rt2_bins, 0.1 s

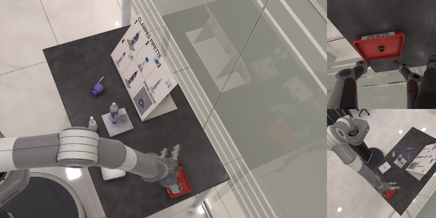R 612 -418 76, 46 -21 -86, 55 83 9, 63, tips 0 -43 181, 30 123 158, 0 43 183, -30 124 157. Camera 128 -599 1555, 39 27 -88, 72 -69 11

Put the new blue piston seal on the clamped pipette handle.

0 128 128 128 128 128 128 2 128 124 127 128 127 129 128 134 127 128 128 128
